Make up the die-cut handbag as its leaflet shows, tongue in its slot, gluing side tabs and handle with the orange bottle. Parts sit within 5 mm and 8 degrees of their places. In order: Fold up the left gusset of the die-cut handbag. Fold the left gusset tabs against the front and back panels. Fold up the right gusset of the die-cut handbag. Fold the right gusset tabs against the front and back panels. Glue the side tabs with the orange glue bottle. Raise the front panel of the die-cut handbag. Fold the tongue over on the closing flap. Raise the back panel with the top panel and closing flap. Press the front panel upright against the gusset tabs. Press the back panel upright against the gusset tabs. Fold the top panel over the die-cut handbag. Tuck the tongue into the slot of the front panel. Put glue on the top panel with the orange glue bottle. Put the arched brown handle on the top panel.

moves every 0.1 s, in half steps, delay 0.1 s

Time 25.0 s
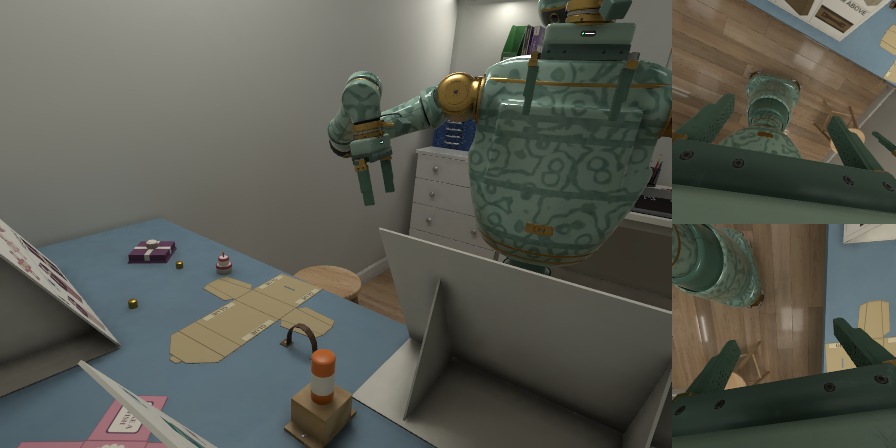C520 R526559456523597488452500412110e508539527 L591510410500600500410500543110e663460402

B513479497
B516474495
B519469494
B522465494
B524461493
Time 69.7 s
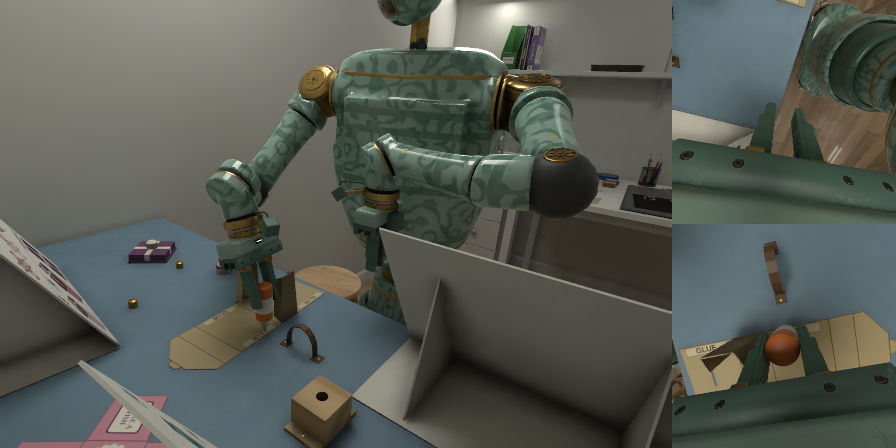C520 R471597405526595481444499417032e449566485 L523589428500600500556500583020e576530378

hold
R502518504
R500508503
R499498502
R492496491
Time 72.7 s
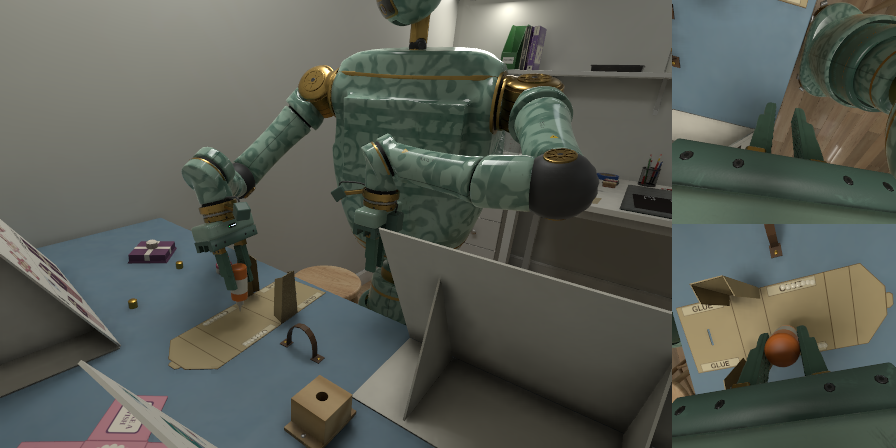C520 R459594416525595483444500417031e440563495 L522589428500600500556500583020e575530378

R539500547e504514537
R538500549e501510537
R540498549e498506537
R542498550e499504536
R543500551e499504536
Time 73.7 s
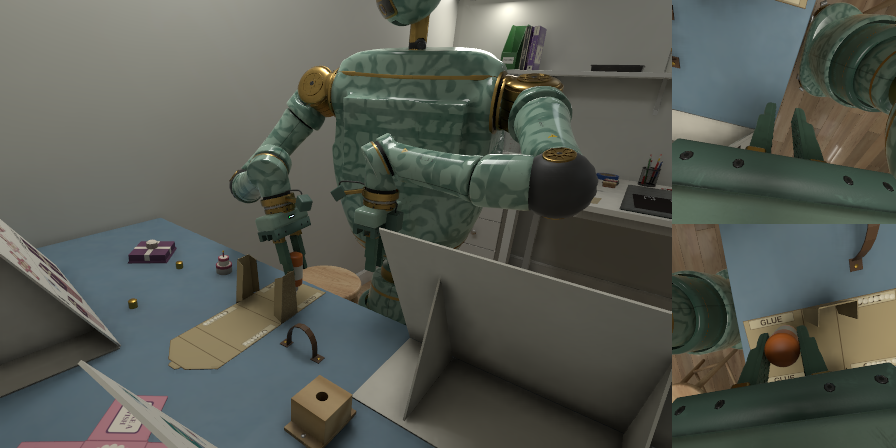C520 R485595432526595483444500417031e445569504 L522589428500600500556500583020e575530378

R511506514
R517502530
R523498535
R525498536
R524500537
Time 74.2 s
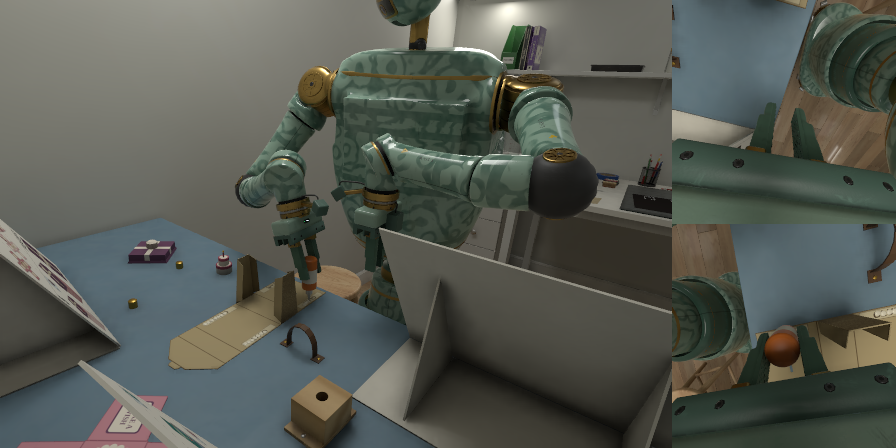C520 R492597435525595482444499417031e448572506 L523589428500600500556500583020e575530378

R519498536e505504522
R502490533e494496523
R476482532e476484529
R445484542e462470556
R423494556e459460585
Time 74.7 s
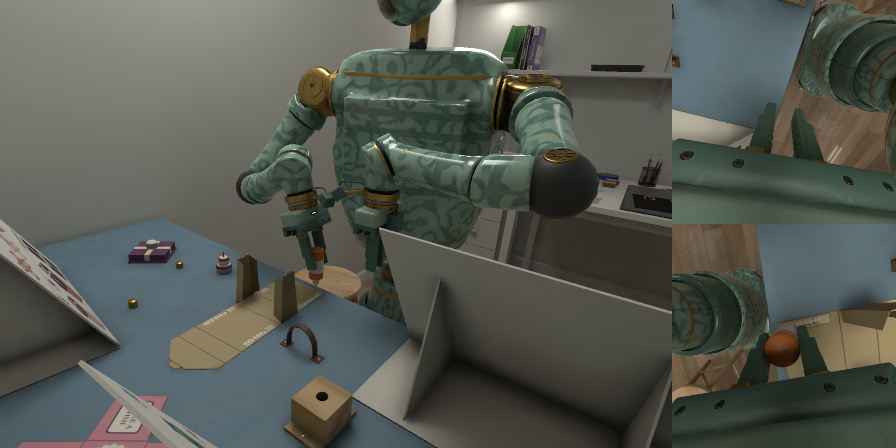C520 R493595443525595482444499417031e446571512 L523589428500600500556500583020e575530378

R415504560e467456600
R422512555e478458593
R451512532e490474556
R478510508
R487506484
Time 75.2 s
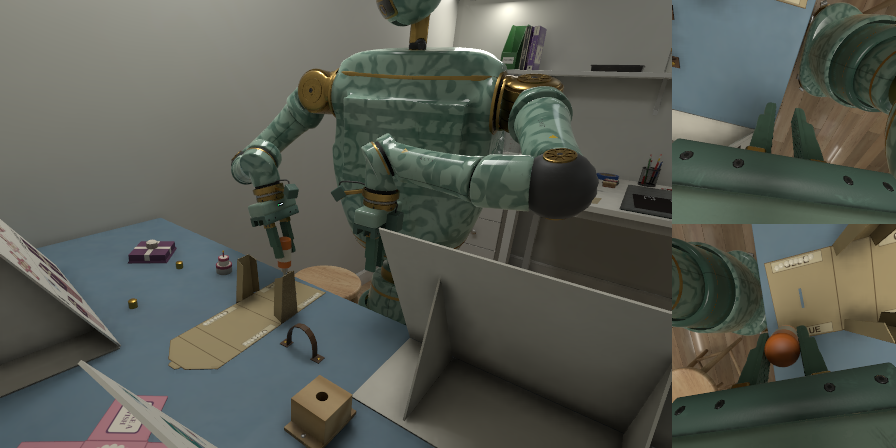C520 R474596456526595482444500417031e439561533 L522589428500600500556500583020e575530378

R481502469
R477500465
R477500465
R477498465
R480494468e500506472
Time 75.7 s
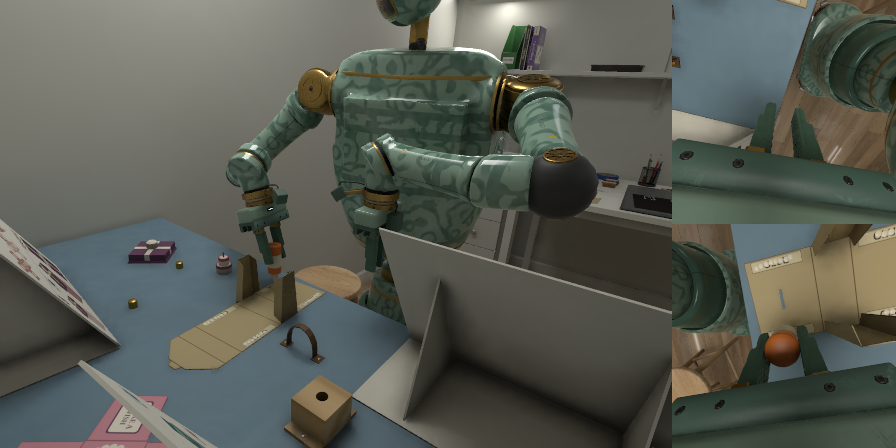C520 R469597449526595483444500417031e437562526 L522589428500600500556500583020e575530378

R493476489
R507462511
R509468515
hold
R502498501
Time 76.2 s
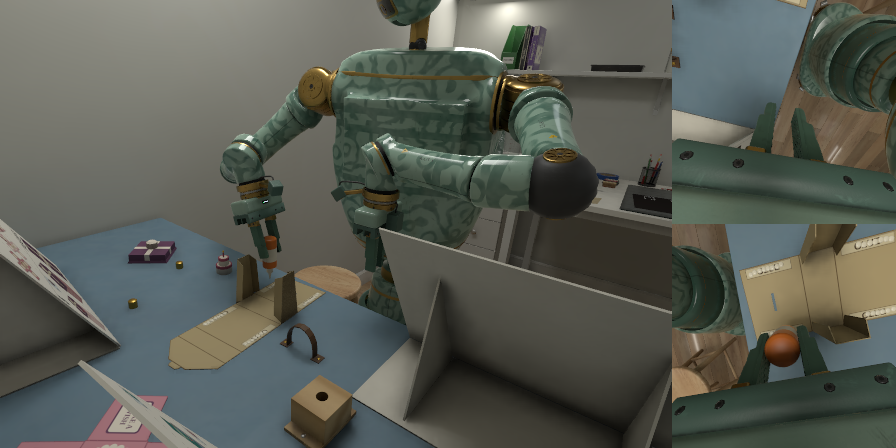C520 R468591448525595482444500417031e435559524 L522589428500600500556500583020e575530378

hold
R500492500
R499456494
R499416486500502500500e460458457
R500404474e458450440
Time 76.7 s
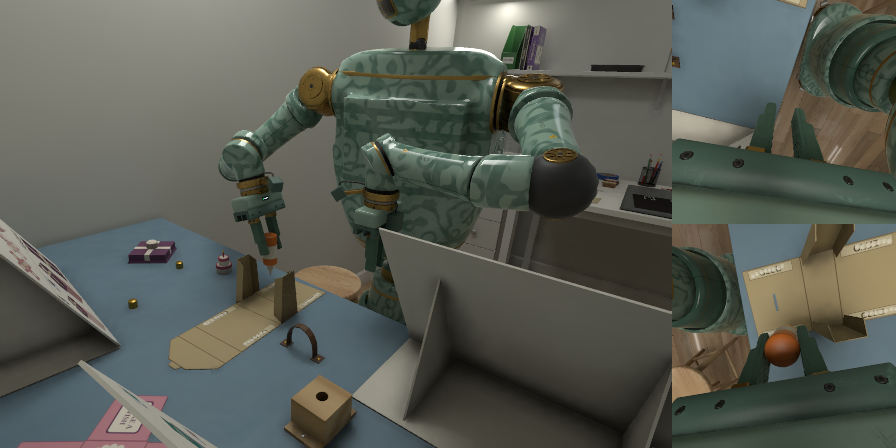C520 R468586447525595482444499417031e430555520 L522589428500600500556500583020e575530378

R502416460501504498500e466456428
R506444435501508498500e486476413
R511474411500510500500
R514490395500510500500
R515498391497512500500
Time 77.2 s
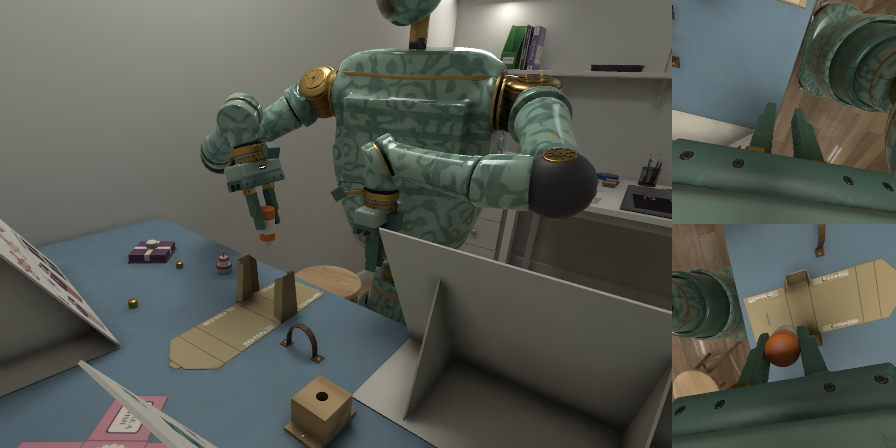C520 R469571433525595482440501420031e427549503 L522589428500600500556500583020e575529378

R515498391497514500500e539510405
R515500391497514500500e546508406
R516500389497512500500e551500410
R516500389497512500500e555496413
R521500393497514500500
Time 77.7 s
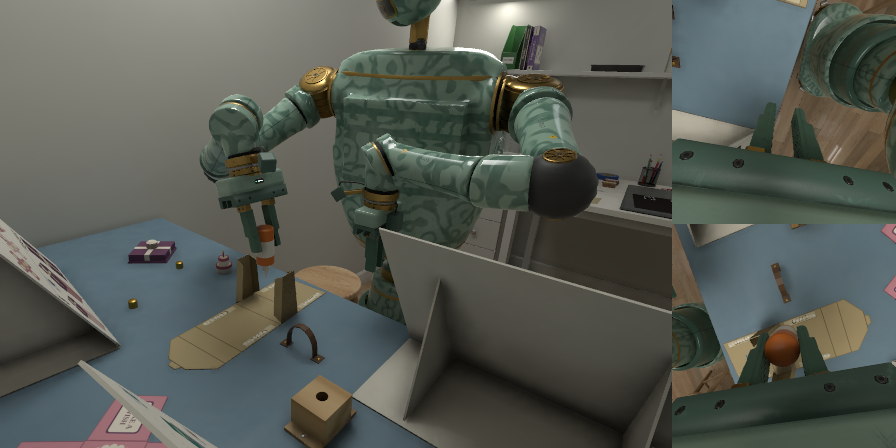C520 R473571402523595480431501427031e440549473 L522589428500600500556500583020e575529378

R526504395497514500500
R540510401497512500500
R554514405497512500500
R563516410499514502500
R567516412499514502500
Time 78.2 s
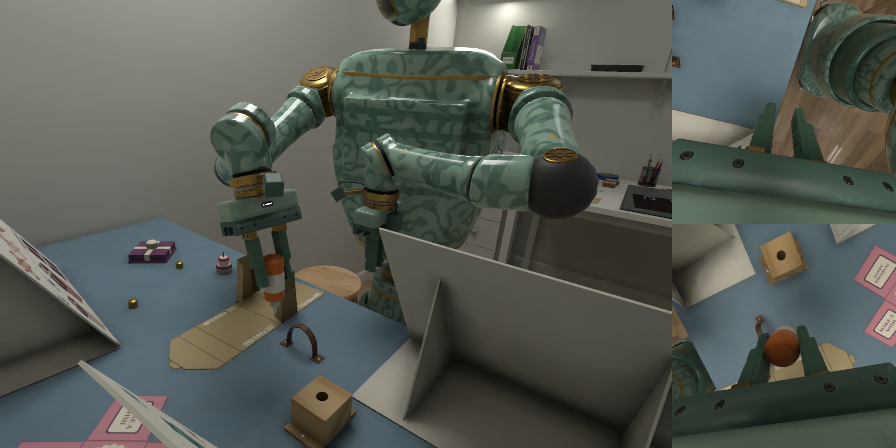C520 R483573376520595477424501435031e458544453 L522589428500600500556500583020e575530378

R567516412497512500500
R563520417497512500500
R550536432497510500500
R536552452497508500500
R519564474
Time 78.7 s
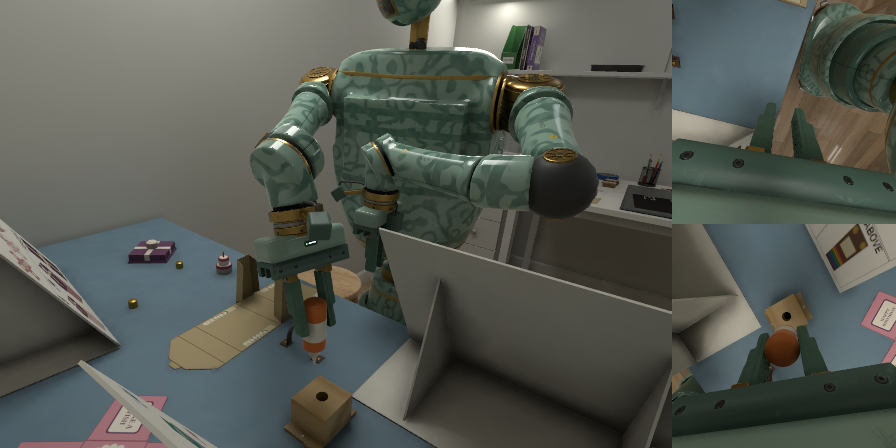C520 R497579356518595476418501443031e479533440 L523589428500600500556500583020e575530378

R508562491
R500548497497500500500
R500530497
R501512498
R504506501
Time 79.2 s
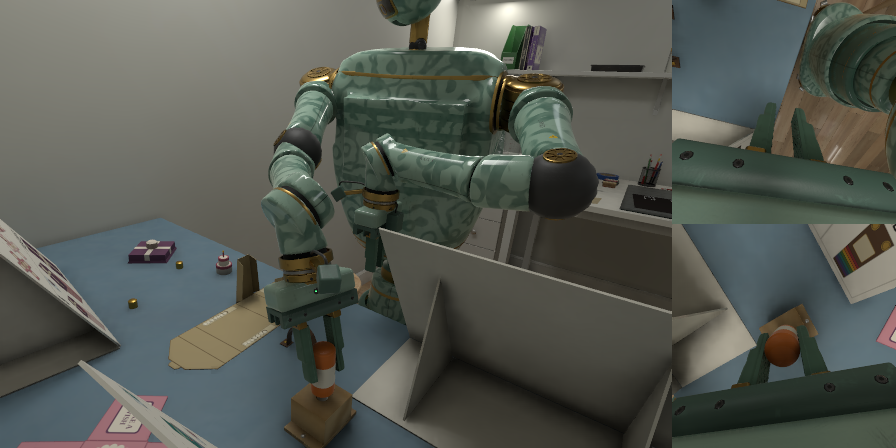C520 R499590353517595474417500444031e484532439 L522589428500600500556500583020e575530378

R505506504
R504506508
R500506510
R495506509
R493506505
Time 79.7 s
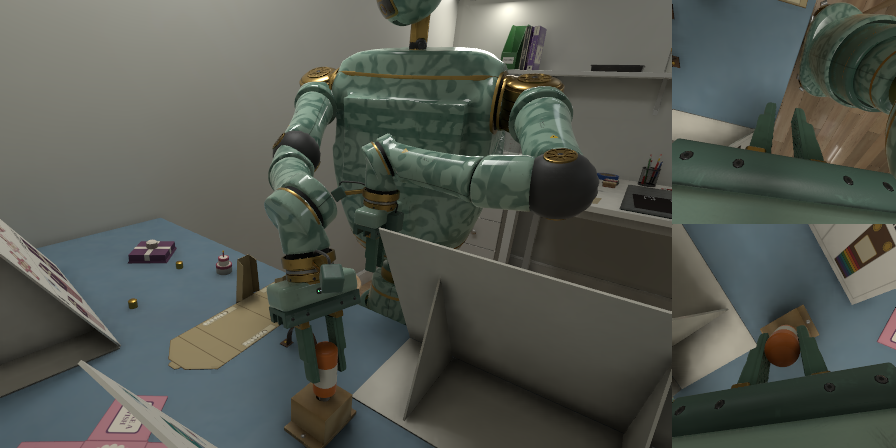C520 R499590354517595473417499444031e482535440 L523589428500600500556500583020e576530378

R492506501
R494506498
R501504496
R504500498
R503502503
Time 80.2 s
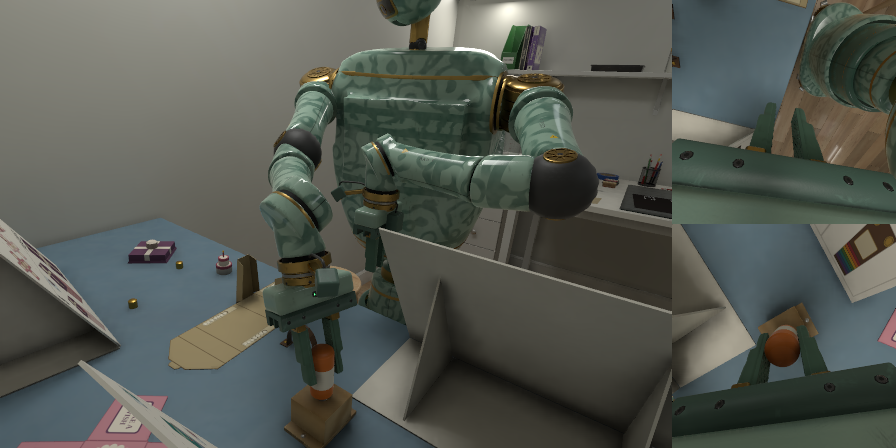C520 R499591354518595475417501444031e483533440 L522589428500600500556500583020e575530378

hold
hold
hold
R502504501
R502508501
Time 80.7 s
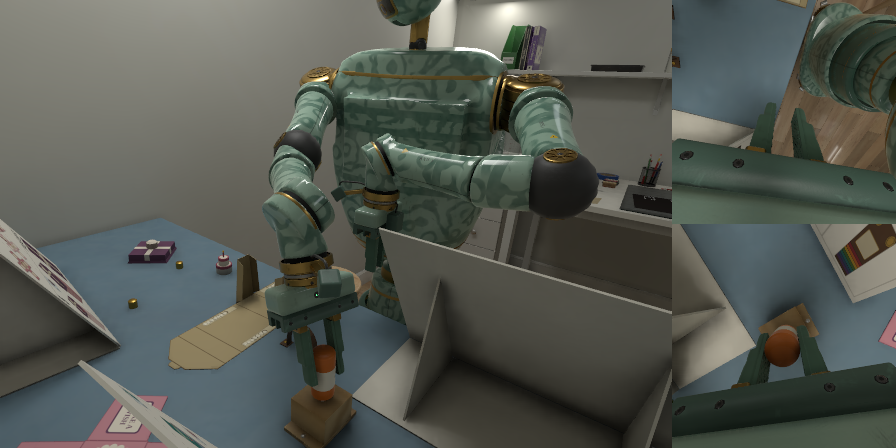C520 R499592354517595474417500444031e483534440 L522589428500600500556500583020e575530378

R500508500
R500508500500500500513
hold
hold
hold
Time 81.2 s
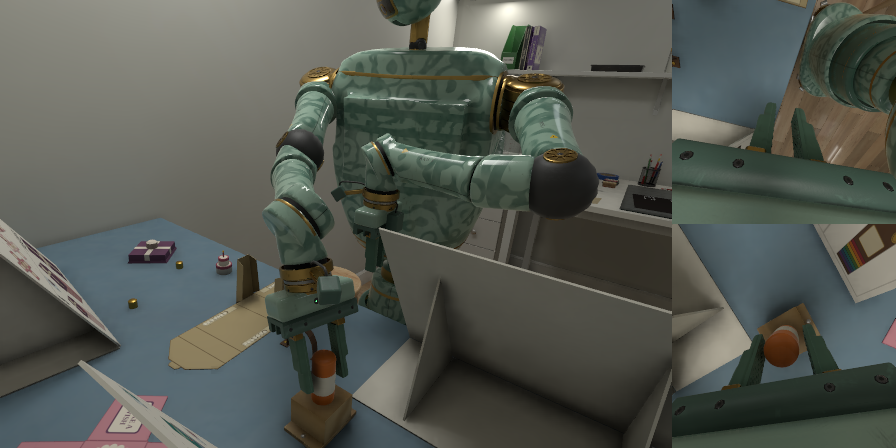C520 R499594354517595475417500444044e484534440 L522589428500600500556500583020e575530378

R499496502500500500508 L496500502500498500497
R499482502 L478506508500484500500
R500462500 L459512513500470500500
R500428500 L446516518500462500500
R499410504500498500496 L445516517500460500497
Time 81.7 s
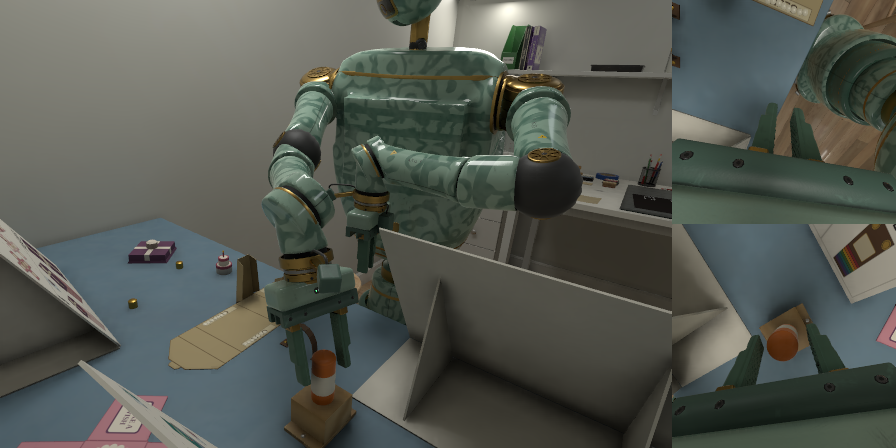C520 R499589354517595475417500444052e483534440 L517590429500600500543500590017e571530379

R489440520500484500500 L445516517500460500500
R479488535500470497497 L449516518502462501500
R475516544501462496500 L454516522502462501500
R475518544499460494496 L462516528500460503497
R476518545498460496500 L469516534499460502500
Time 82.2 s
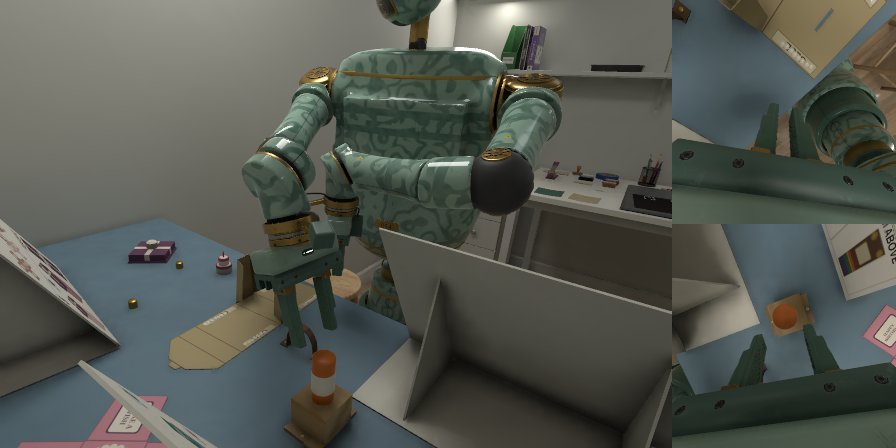C520 R494581362525595479433502426041e472539444 L503595435500600500505500600011e557532387

R475518547500462497496 L475516537500462500500
R475518544501462496500 L475514537502462501500
R475518544501460496496 L475516537502462501500
R475518544500460497500 L475516537500460500500
R476518545500462497497 L477516538500460500497e472514531
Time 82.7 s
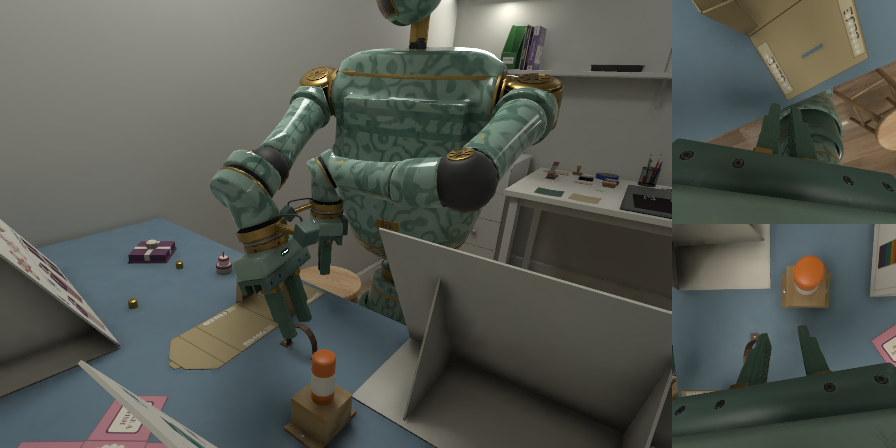C520 R487586373533594490463503407033e465546450 L496600444500600500470500595011e547533394

R476518545501462496500 L480516540500462500500
R475518544501462496496 L486516543500462500500
R475516544500462497500 L494516549499462502500
R475516544500462497496 L500516554500460503494
R475518544501462496500 L504516558502460501500
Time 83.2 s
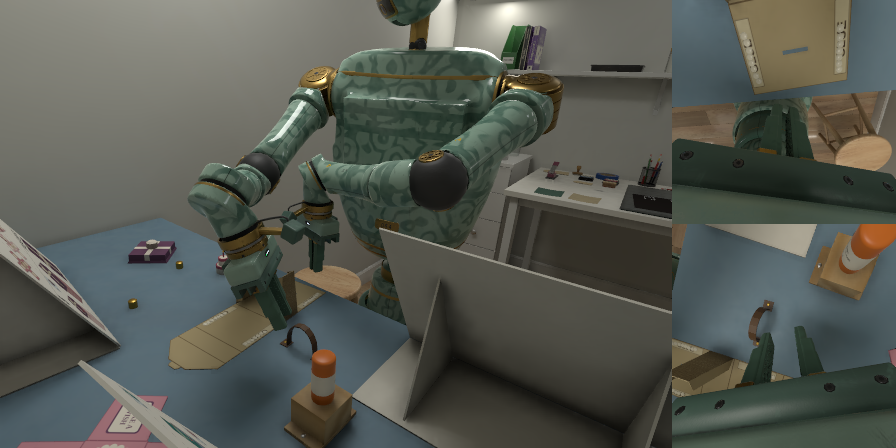C520 R482590383537593501493504400022e461549454 L493604455500600499442501581000e541535401

R477518543501462496497 L507514558502460501500
R477518543500462497500 L507516558500462500500
R475518544500460497496 L507514555500464500500
R475516544501462496500 L503508534500478500500
R475518544501462496496 L503502513
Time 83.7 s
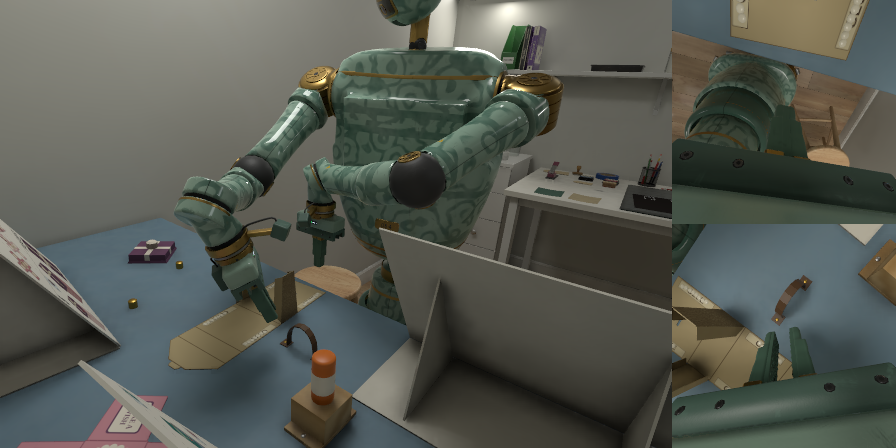C520 R474596396538591516531504405015e456551459 L494608469500600499417500556000e535538411

R477518543498462496500
R476518542500462497500
R475516544500462497500e477498515
R475516544500460497496e473496517
R475516544500460497500e472494518 L500500500
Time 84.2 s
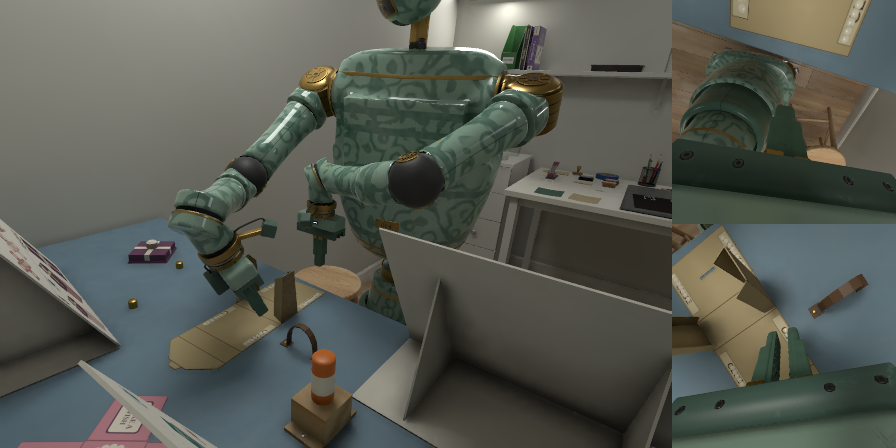C520 R468600406534590527559502419004e453553463 L494608469500600500417500556000e535538411

R477518543501462496495e475496518
R479518545502466494500e478498518 L500500500500498500500
R488522547506468492500e482500519
R505530551512480489500e489502514
R521536551517490486500e495504509
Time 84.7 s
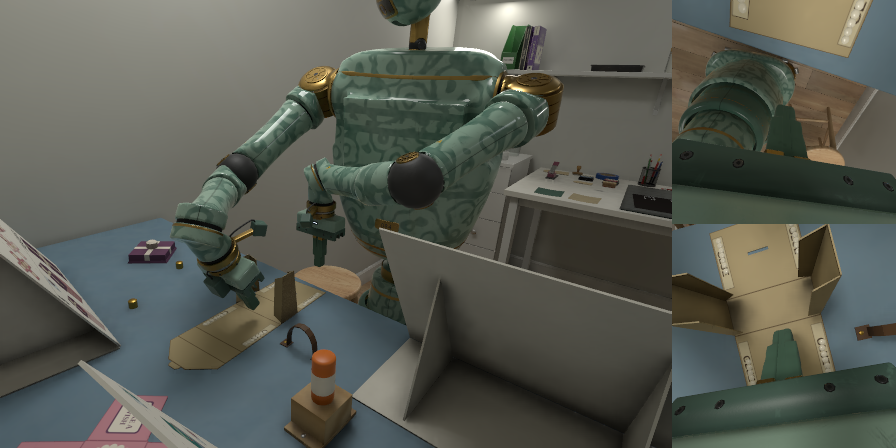C520 R464606419529587541582500443000e446552469 L494608469500600500417500556000e535538411

R522534539514496489500
R517526527509500495500
R515514525
R518508535
R520508542
